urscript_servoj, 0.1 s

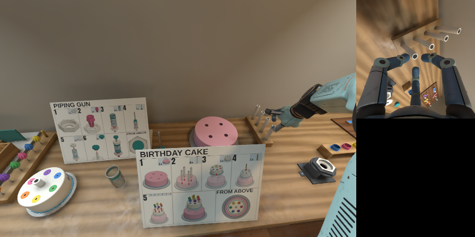R joints 35 18 98 25 30 -2, 500 -315 963, 44 -16 -88, 55 -73 41, 29, tips 0 -23 146, 19 11 146, -19 12 147. Torso joints 190. Base. Head -6 42. Camera 59 202 1445, 74 -7 -67, -10 -100 0
servoj([0.6108, 0.3182, 1.7078, 0.4353, 0.5230, -0.0350])
rq_move(203)
set_thumb([0.000, -0.023, 0.146])
set_index([0.019, 0.011, 0.146])
set_middle([-0.019, 0.012, 0.147])
set_torso([0.190])
set_base([0.000, 0.000, 0.0000])
set_head([-0.0985, 0.7402])

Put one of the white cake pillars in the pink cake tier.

servoj([0.6011, 0.3648, 1.7056, 0.4552, 0.4748, -0.0461])
rq_move(202)
set_index([0.020, 0.012, 0.147])
set_middle([-0.020, 0.012, 0.147])
